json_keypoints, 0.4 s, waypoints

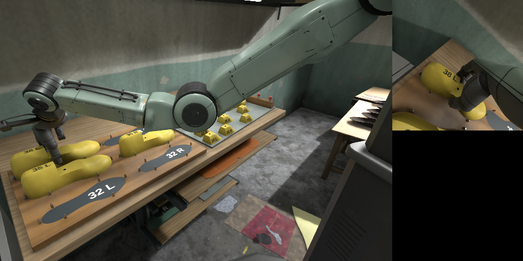R 392 699 52, 1 -1 -100, 89 45 0, 46, tips 19 23 149, 31 87 150, 8 90 150, -14 51 67. Base. Camera -256 448 444, 83 -28 -48, -31 -95 2
{"arm": {"points": [391.2, 700.2, 172.0, 362.2, 684.4, 51.9, 421.5, 714.1, 52.0], "thumb": [19.1, 22.8, 148.6], "index": [31.1, 86.6, 150.3], "middle": [8.1, 89.8, 150.0], "ring": [-13.5, 51.4, 66.9]}, "base": [0.0, 0.0, 0.000]}

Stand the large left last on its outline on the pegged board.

{"arm": {"points": [394.4, 693.0, 213.8, 357.4, 674.3, 93.8, 431.3, 711.4, 93.8], "thumb": [19.5, 14.6, 148.6], "index": [31.1, 96.7, 150.3], "middle": [8.1, 100.0, 150.1], "ring": [-13.5, 49.4, 72.9]}, "base": [0.1, 0.0, 0.001]}
